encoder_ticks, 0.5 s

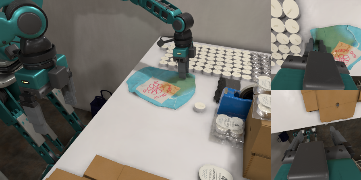R joints 88 60 -81 112 -93 94 -129, 433 -265 176, 9 -1 -100, 0 -100 1, 94. L joints 80 32 -98 53 89 -66 17, 614 279 16, 14 -2 -99, -10 -100 0, 22. Torso joints 104. Camera 747 -584 527, -30 76 -57, 93 37 1
3048,2735,1123,3320,995,3115,582,94,2959,2408,928,2650,3062,1294,2240,22,104

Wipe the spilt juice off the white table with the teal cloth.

3050,2735,1124,3320,996,3117,581,94,3026,2434,916,2734,3067,1249,2293,22,103
